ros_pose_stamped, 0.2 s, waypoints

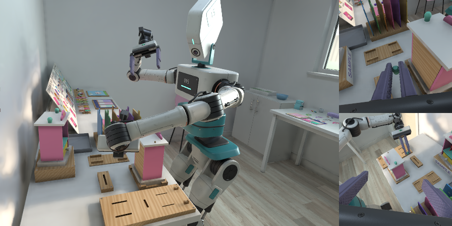R 346 -81 1178, 23 73 -64, 77 -54 -35, 128. L 534 220 901, -24 -78 -58, -96 30 0, 16. Base. Camera 738 997 1305, -44 -85 -29, -90 43 9
right_pose: {position: {x: 0.3455, y: -0.0809, z: 1.1780}, orientation: {x: -0.834, y: -0.353, z: -0.273, w: 0.324}}
right_gripper: {position: 0.1280}
left_pose: {position: {x: 0.5338, y: 0.2197, z: 0.9008}, orientation: {x: 0.528, y: -0.717, z: 0.271, w: 0.367}}
left_gripper: {position: 0.0155}
base: {forward: 0.0000, left: 0.0000, turn_left: 0.000}

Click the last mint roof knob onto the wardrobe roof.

right_pose: {position: {x: 0.3460, y: -0.0805, z: 1.1781}, orientation: {x: -0.834, y: -0.353, z: -0.273, w: 0.324}}
left_pose: {position: {x: 0.4984, y: 0.2543, z: 0.9798}, orientation: {x: 0.583, y: -0.671, z: 0.300, w: 0.347}}
left_gripper: {position: 0.0000}
base: {forward: -0.0006, left: 0.0000, turn_left: 0.000}
